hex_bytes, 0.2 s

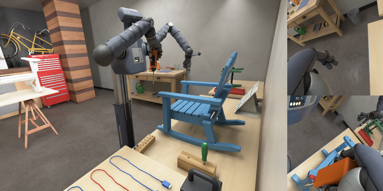R 57 54 935, 2 100 0, 36 -1 93, 37, tips 20 20 124, 20 71 125, 4 73 126, -12 62 121, -28 67 109. L 459 231 1496, 0 100 0, -14 0 -99, 73, tips 15 -3 125, 24 -91 126, 6 -91 125, -10 -40 66, -22 -40 59. Base. Camera 664, -2 30 95, 100 7 0

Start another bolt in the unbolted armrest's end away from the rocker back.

89370CA188027E5740C3F8158097F48008008008008008007FA7F27FC8008008008008008008008008003BF800800800800800800800800800800800800800800800800800800
